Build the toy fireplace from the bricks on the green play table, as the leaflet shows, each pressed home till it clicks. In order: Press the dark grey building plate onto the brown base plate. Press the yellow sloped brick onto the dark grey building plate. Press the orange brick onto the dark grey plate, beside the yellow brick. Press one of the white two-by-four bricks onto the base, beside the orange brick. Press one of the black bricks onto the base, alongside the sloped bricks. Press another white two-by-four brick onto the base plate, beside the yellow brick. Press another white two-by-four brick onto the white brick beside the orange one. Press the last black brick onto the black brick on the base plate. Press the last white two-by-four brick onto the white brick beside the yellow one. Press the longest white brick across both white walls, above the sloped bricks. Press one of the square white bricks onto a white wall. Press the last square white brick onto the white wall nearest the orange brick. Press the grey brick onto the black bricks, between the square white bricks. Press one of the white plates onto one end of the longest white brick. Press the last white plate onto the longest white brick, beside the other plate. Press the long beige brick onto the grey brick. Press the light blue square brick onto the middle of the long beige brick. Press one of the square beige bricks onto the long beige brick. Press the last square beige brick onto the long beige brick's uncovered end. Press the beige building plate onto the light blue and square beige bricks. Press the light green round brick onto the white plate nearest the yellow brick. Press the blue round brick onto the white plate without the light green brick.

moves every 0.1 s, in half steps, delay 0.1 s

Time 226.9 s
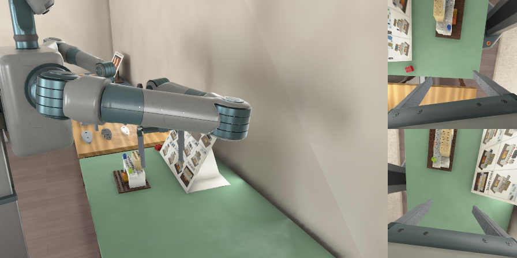C520 R471630515500600500594500534128e521566447 L402630613500600500418500443127e330544654

hold
L499498499
hold
hold
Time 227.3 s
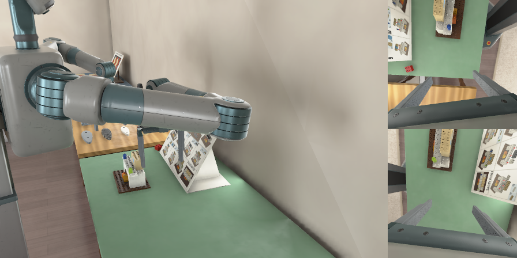C520 R471630515501600500594499534128e521566447 L402630613500600500418500443127e330544654

hold
hold
hold
hold
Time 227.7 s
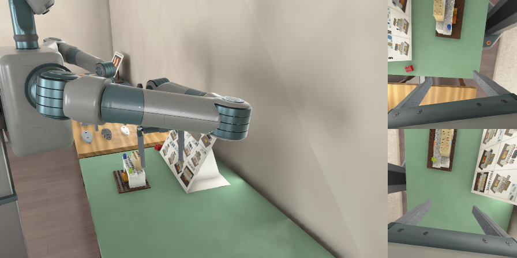C520 R471630515501600500594499534128e521566447 L402630613500600500418500443127e330544654

done
